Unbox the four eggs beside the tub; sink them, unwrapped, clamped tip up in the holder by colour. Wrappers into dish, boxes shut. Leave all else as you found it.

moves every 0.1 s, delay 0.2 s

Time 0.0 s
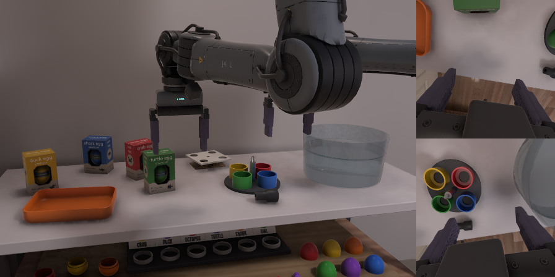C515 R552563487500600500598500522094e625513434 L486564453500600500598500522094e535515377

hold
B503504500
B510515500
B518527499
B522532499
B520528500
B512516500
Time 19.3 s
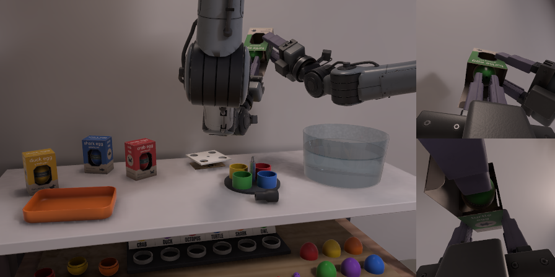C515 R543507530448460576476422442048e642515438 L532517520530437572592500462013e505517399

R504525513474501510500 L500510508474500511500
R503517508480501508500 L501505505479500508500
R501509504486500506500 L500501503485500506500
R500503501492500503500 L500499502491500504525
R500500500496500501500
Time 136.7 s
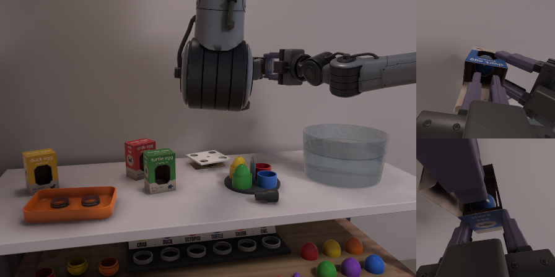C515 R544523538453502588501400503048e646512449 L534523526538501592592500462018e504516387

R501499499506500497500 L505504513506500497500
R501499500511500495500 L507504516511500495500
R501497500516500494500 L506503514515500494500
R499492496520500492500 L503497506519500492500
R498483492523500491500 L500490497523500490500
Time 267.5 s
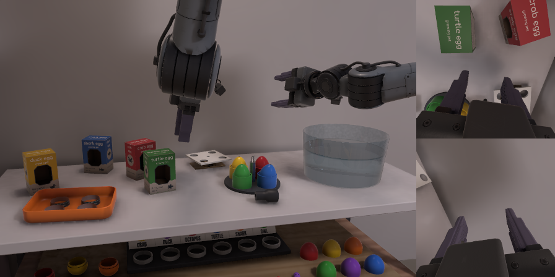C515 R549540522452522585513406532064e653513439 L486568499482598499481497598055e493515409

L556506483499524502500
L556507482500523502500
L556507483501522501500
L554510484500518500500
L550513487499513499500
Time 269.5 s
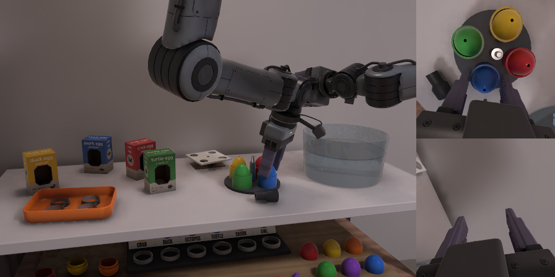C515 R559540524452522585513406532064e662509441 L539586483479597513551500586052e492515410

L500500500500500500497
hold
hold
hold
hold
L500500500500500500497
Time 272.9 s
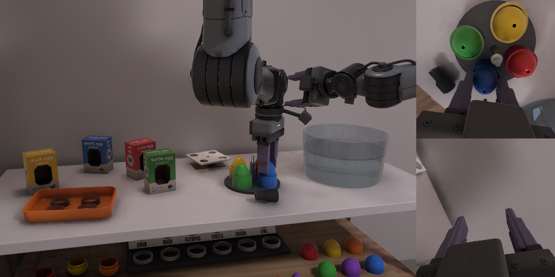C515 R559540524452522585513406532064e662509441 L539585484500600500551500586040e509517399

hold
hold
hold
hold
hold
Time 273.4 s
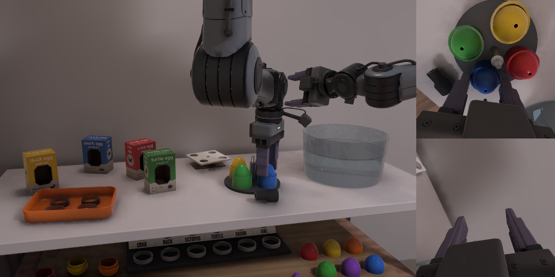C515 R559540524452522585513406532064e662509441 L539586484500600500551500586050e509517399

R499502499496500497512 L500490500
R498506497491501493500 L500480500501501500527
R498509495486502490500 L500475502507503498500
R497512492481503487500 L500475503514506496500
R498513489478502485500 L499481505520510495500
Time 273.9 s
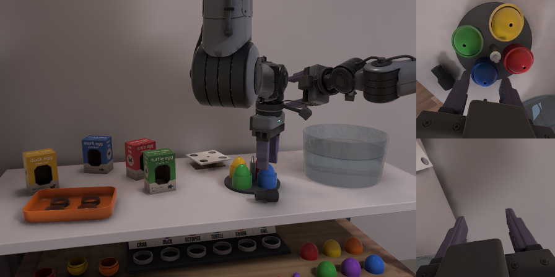C515 R559542523455533583507409540064e661509441 L539581484500600502552498585050e509517398

R499512488477501485500 L499488506524512495500
R500511487477500484500 L500491505526514496500
R500510486477499484500 L500491503525515499500
R501510483476498485500 L498490501522517505500
R503510482476496485500 L496490498517518512500
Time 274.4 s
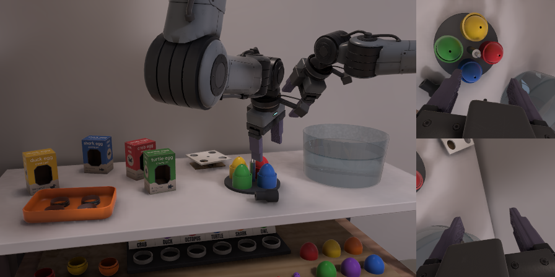C515 R558548517472574562485433573076e654512444 L539572486512590541567462564077e494515384

R503510480476493487500 L493492494508518518500
R502509479476490489500 L492493492498516521500
R500509478477489492500 L492493491490515522500
R499507479478489494500 L492493491484514520500
R499505482483490496500 L492494491481515518500
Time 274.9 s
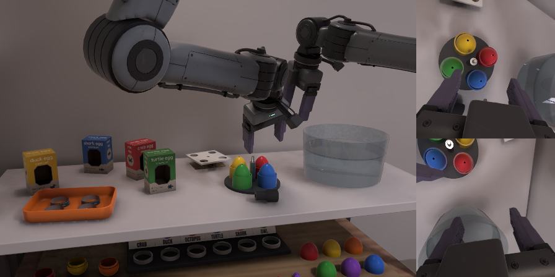C515 R559553506488597520463477590076e633517436 L536567483504586551592477531077e473509389

R499503488488493498500 L492495491480517516500
R500502494494497499500 L493496492481519513500
L493497494483522509500
L493500496485524505500
L494502497487526503500
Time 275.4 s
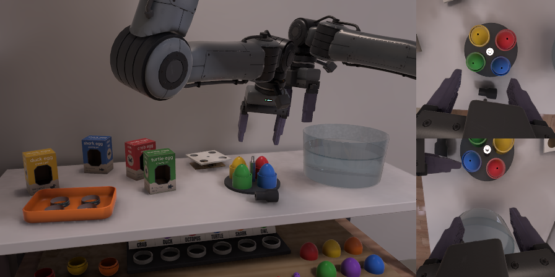C515 R558555500492600496450500587076e618516432 L531564479488597521599512500077e481512396

R500500500 L495504500490528500500
L495506502492528498500
L496508502494528496500
L496509504495529495500
L497511505498529494500
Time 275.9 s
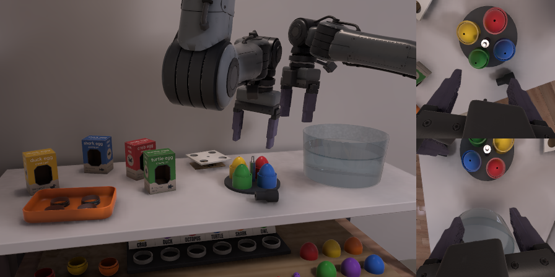C515 R558555500492600496451500587076e618516432 L528566478494600506586509449077e499516391

L497512506500527494500
L497510505501521495500
L499507504502515496500
L500504502501508498500
hold
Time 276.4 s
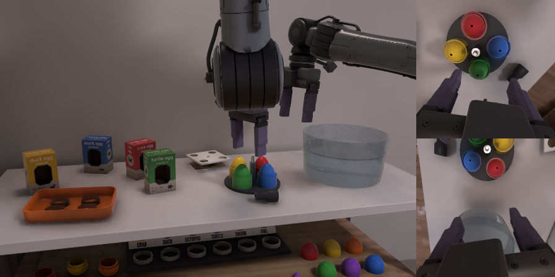C515 R558555500492600496451500587076e618516432 L527572481506600504555500417077e515517390

L499500501
hold
hold
B506504500
B516511500
B527519500
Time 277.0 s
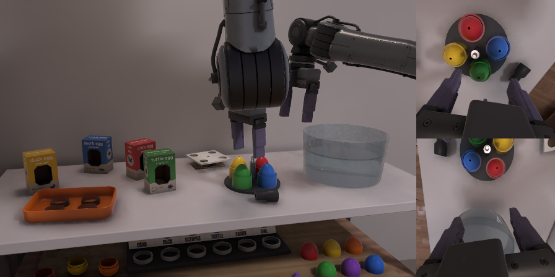C515 R558555500492600496451500587076e618516432 L527573481508600504549500413077e517516390

B536526501
B543531501
B548534500
B550535500
B549535501
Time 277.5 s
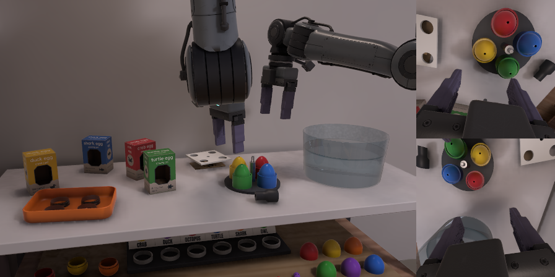C515 R544555512492600496450500587076e604516445 L512573494508600504550500413077e503516402

B545532501
B538527500
B530521500
B520514500
B509507500
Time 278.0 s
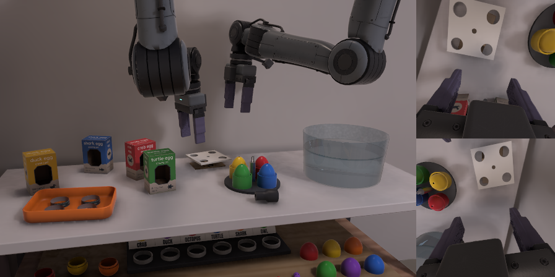C515 R520555533492600496450500587076e581516466 L489573515507600504550500413077e480516423

hold
hold
hold
hold
hold
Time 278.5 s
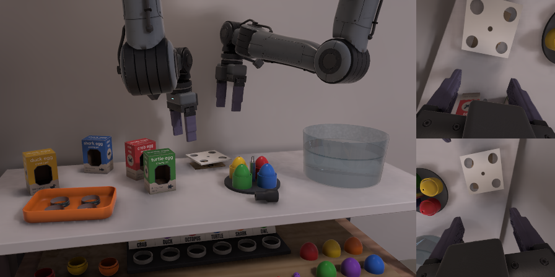C515 R516555537492600496450500587076e576516470 L484573519508600504550500413077e475516428

hold
R501507501502500500500 L501507502501501500500
R501515503504500500500 L501514505501501501500
R502527503504500499500 L502517504
R502536504504499499500 L502516503500500499500
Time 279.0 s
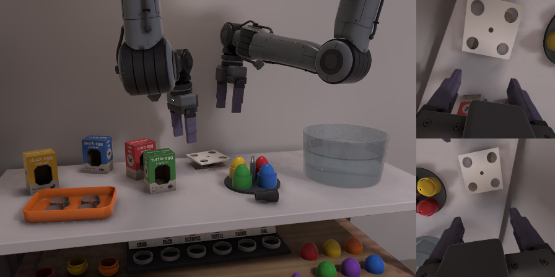C515 R516557538492600498450498587076e576516470 L484575520507600505549501413077e474517428

R502540502500500500500 L501510501
R501539500496500501500
R499530500496500501500
R499519500497501501500
R500509500
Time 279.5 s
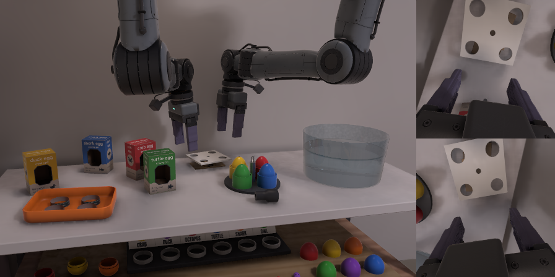C515 R517577539493600498450498587076e576516468 L485580521508600505549500413077e472517430

hold
hold
hold
R501507500 L500508500
R501516500 L501516501
R500522499 L501521501
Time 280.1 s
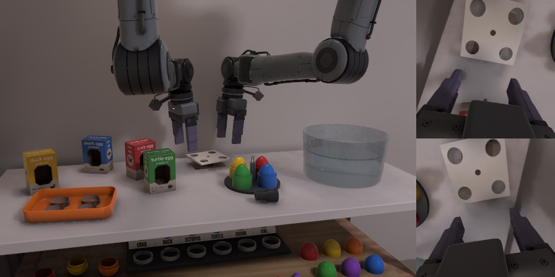C515 R517580539492600496451500587076e574516468 L485580521508600505549500413077e472517430

R500523500 L501522502
R500520500 L501520501
R498515500 L502515501
R497508499 L503508502
R496503498 L504503503
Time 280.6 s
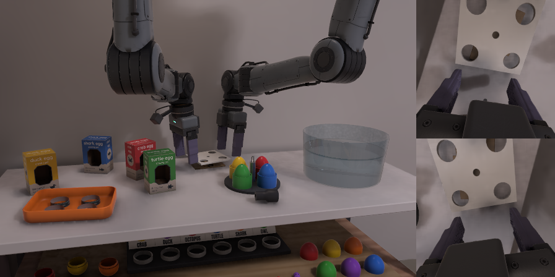C515 R517591539492600496451500587076e573516470 L485591522508600505549500413077e468517432

R496501498 L504501502
R496500498 L504500501
L503499501
L503499501500501500500
hold
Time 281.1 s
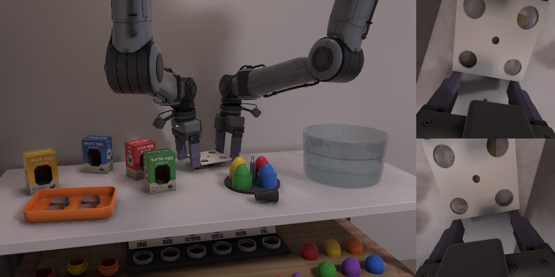C515 R515593538492600496451500587077e572516470 L487593522508600505549500413077e467517434

hold
R498493498 L503493501
R498486498 L503486500
R499478496 L505478498
R501472494 L506472496
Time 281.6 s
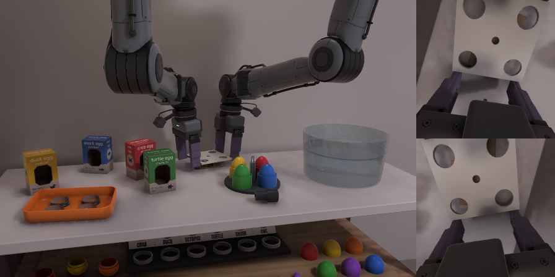C515 R516592538493600496451500587077e573516470 L487592522507600504549500413077e467517434

R504469490499501500500 L509468494500501499500
R507470485499503500500 L511470490500503499500
R514477476500506501500 L516477483500506499500
R521485466500509501500 L522485476500509499500
R525493459499511501500 L525492472500511499500
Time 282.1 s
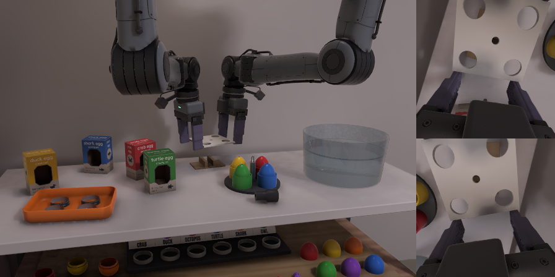C515 R518578534493600496453500588077e578517465 L489578519507600504547500412077e471517429

R525497458499512501500 L526497472500512499500
R525499457499512501500 L526499472500513499500
R526500457500512501500 L527500471500513499500
R525500457500512500500 L527500471501512499500
R524499458499512500500 L527500472500512499500
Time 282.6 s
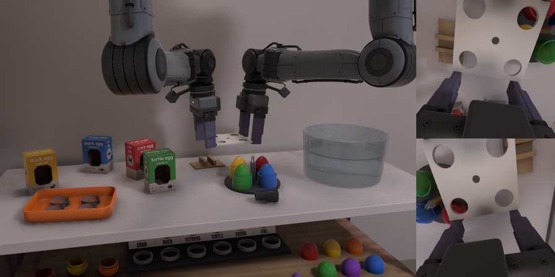C515 R531574517492600498469500595077e594515446 L499574507507600502532500405077e469515419

R521501463499510501500 L524501475500511499500
R517503470500508501500 L521503480500509499500
R509507481500505501500 L513508488500506499500
R502510492500502500500 L507511495
R498507498 L503507499
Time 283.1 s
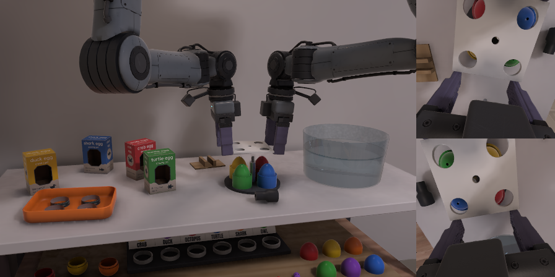C515 R545575494492600499491500600077e612507431 L513575491508600500509500400077e462514415

R498502500
hold
hold
hold
hold
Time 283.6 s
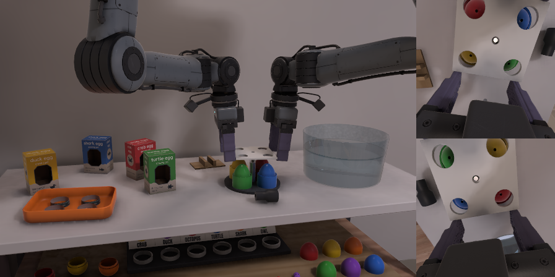C515 R547578492492600500493500600077e613506430 L514578490508600500507500400077e461514416

hold
R497502499500500501500e491500493 L502502499501500499500
R497504498 L502503499
R497502498 L502502499
R499500500500500501500
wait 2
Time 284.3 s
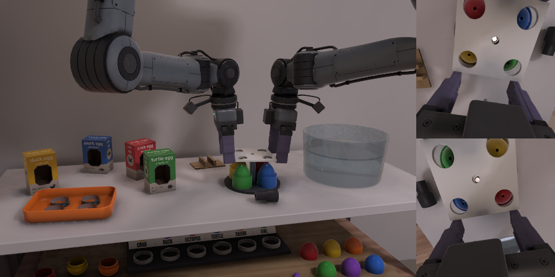C515 R546579492492600500493500600077e611506428 L514579489508600501507500400077e459514416

hold
hold
hold
R497503500 L502504500
R497508500 L502509500
R497509500 L502510500
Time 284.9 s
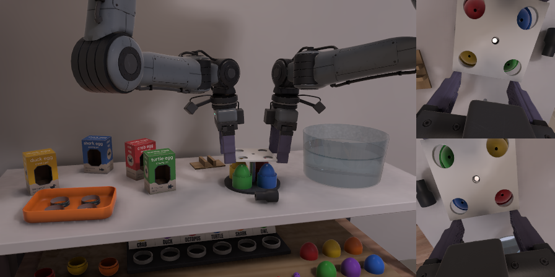C515 R547579492492600500493500600077e611506428 L514579490508600501507500400077e459514416

R497508499 L502509500
R498505500
hold
hold
hold
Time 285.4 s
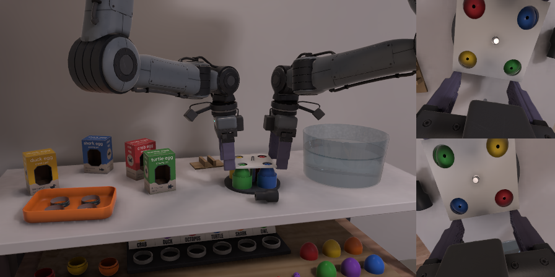C515 R547584492492600500493500600077e608506426 L514583490508600501507500400077e457515418

R502499500 L498499500
R506497500 L494498499
R508490499 L492490499
R506482500 L493482499
R505481501 L497480500
R503484500 L498484500
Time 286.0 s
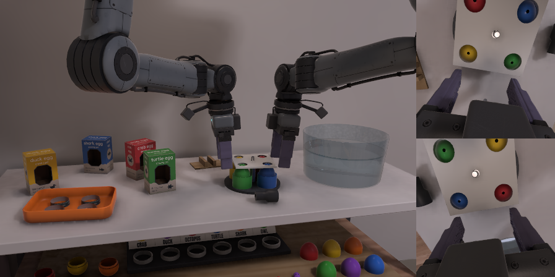C515 R548583492491600500493500600076e608505424 L512582489509600501507500400077e458514416

R501490499 L498491500
L499497500
R500500501
hold
B499500500
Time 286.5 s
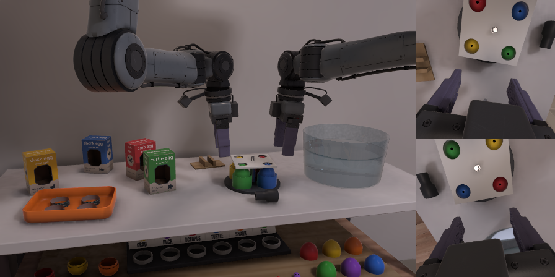C515 R550575492491600500493500600076e612504425 L511574489509600501507500400077e462513412

B491501500
B477503500
B463505500
B452506500
B445506500
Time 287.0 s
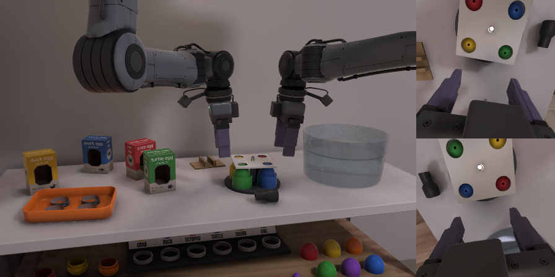C515 R550575489491600500493500600076e612504420 L511574486509600501507501400077e462513408

B444507500
B449507500
B460505500
B474503500
R500499503501500499500 B489501500
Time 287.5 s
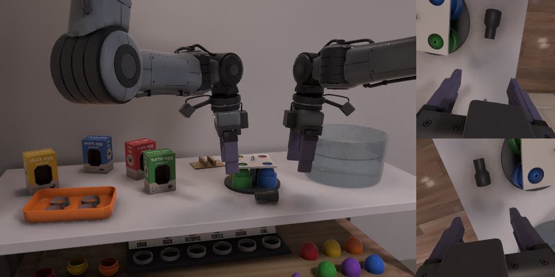C515 R553575459491600499493500600076e615504392 L514575456509600501507500400077e465513379

hold
R500500503
hold
hold
hold
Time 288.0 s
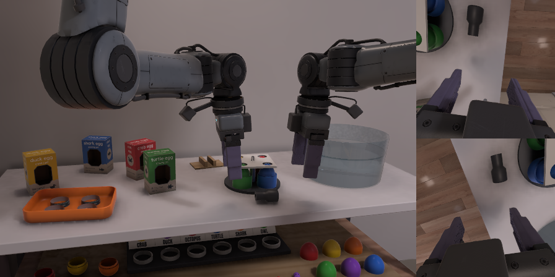C515 R554575453492600500493499600076e618504387 L514574450509600501507501400077e466513372

hold
R496498507504502502497
R491495516510504505500
R487490526516507508500
R483486534521509512500e506497498
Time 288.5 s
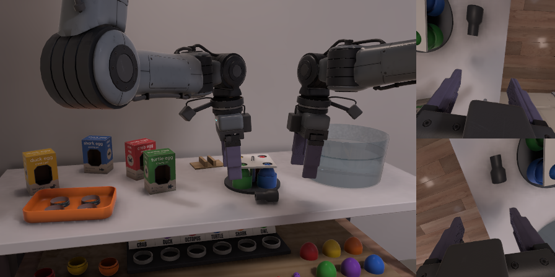C515 R554575453491600501493498600076e618504387 L514574450509600501507500400077e466513372

R480483538523509514500e499496491
R479480538523509516497e497496490
R480475539521509519500e500497494
R481472540517509522497e501499500
R480468541512508525500e502503509
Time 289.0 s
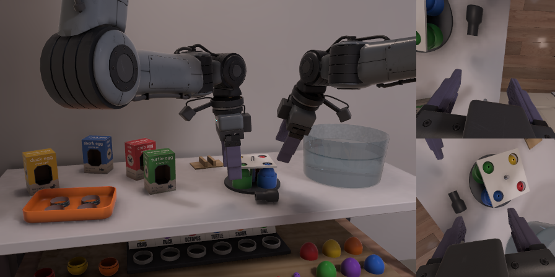C515 R544567472473587541514462591070e620503386 L514574450509600501507500400077e466513372

R479465542507507527497e502507517 L501500501500500500497
R479463542501506527500e500512526 L508502506500500501500
R479462542495505526497 L518505512500499502500
R480462543489505522500 L529511521499499503500
R482462542486505517497 L535515525499499505497
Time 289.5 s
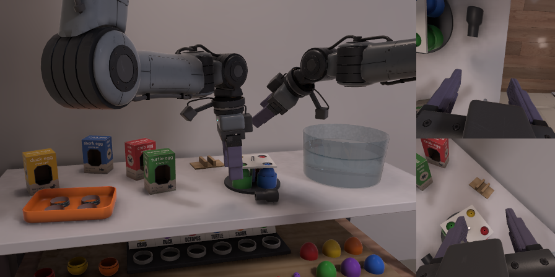C515 R532549494447559561546461579064e620505392 L516575451508600501507500400077e466514374

R484464540485507511500 L530516520500499505500
R485468536485509505497 L518516512500499503497
R488476527488508502500 L507511504
R493484518492506500497 L502503501500500500497
R498493509
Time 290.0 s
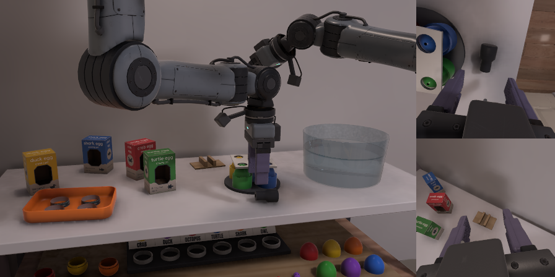C515 R524531514438556555562492578056e610515418 L530582460501600500509500400068e469517396

R499498503499500500497 L500500499500500500497
hold
R500500500500500500497 L500500500500500500497
hold
L500500500500500500497
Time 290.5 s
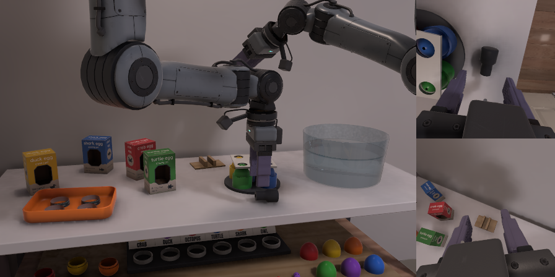C515 R521525521441561553567500574049e604516426 L531584461500600500509500400062e469517397

hold
L500500500500500500497
hold
L500500500500500500497
hold
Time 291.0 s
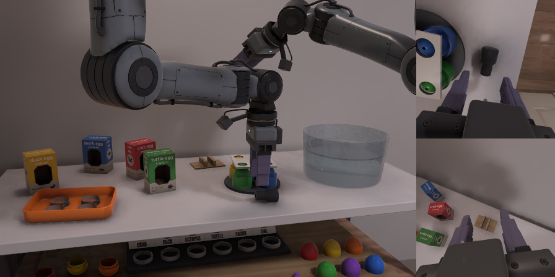C515 R521525521442561553567500574046e604516426 L531584461500600500510500400053e469517397

L500500500500500500497
hold
L500500500500500500497
hold
L500502500500500500497
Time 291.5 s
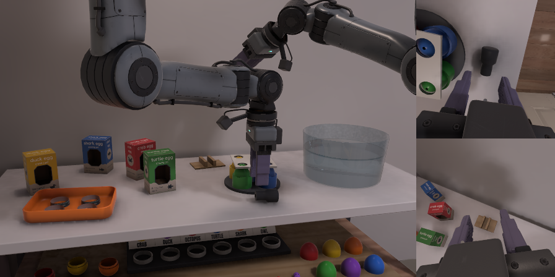C515 R521525521442561553567500574046e604516426 L531584461500600500510500400047e469517397

L500510499
L500518499500499500500
L501521500
L501520500
L500518500
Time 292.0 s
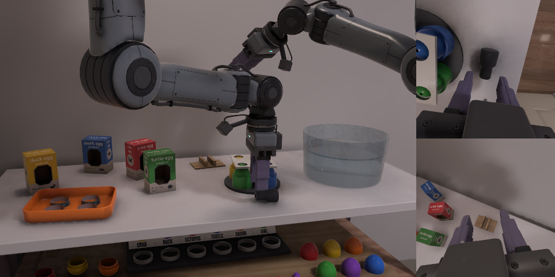C515 R521525521442561553567500574046e604516426 L531588461500600500510500401041e469517398

L500514500
L500507500
hold
hold
L500500500500500500460
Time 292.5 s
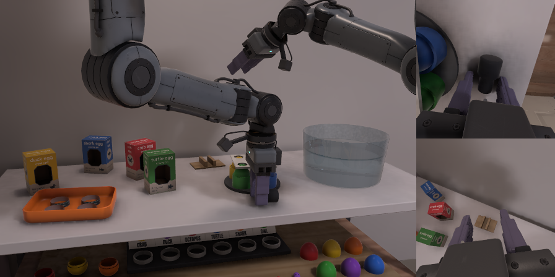C515 R521525521442561553567500574046e604516426 L531596461500600500510500401041e468517401

hold
hold
hold
hold
hold
hold
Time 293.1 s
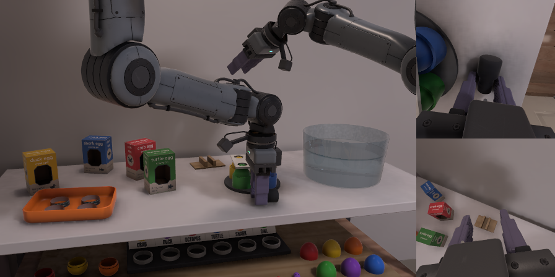C515 R521525521442561553567500574046e604516426 L531596461500600500510500401032e468517401

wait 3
L500491500
L500481502501500499500
L499470508505500497500
L498461516509499494500
L496457528515499490500
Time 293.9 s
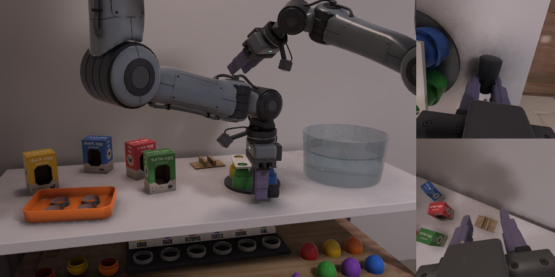C515 R521525521442561553567500574046e604516426 L531592461501600501510501401021e468517400

L495459539519499486500
L492464549522499483500
L491469553524500481500
L490471555526502480500e464491504
L489472555526503480500
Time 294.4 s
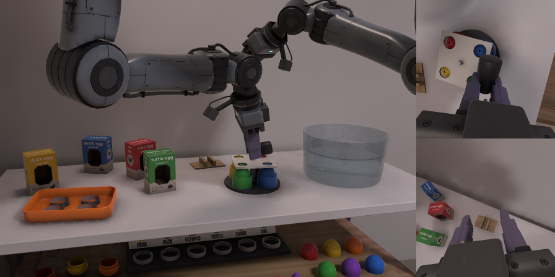C515 R521525521442561553567500574046e604516426 L529571478521593530515527405021e455516398

L487471555527503481500
R500500500 L485470554527504481500
L484469552527504481500
L482467549527504482500
L481467545526504483500
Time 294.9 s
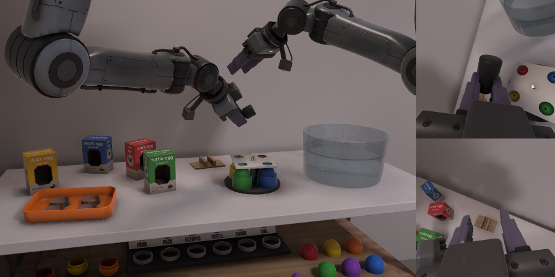C515 R521525521442561553567500574046e604516426 L523556505549561562525559423021e440511401

L481469540524504484500
L486476530518503488500
L491484518512502492500
L496492508506501496500
hold
